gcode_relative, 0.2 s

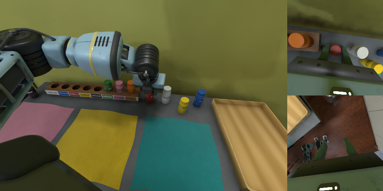R 366 -435 159, 0 0 -100, -1 -100 0, 54. L 598 214 54, 40 11 -91, 26 -97 0, 34. Base. Head 29 43. Camera 215 40 422, 64 35 -68, 48 -88 0

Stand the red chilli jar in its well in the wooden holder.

T2 G91 G1 X0.0 Y0.0 Z0.0 A0.0 B0.0 C0.0 S27.2
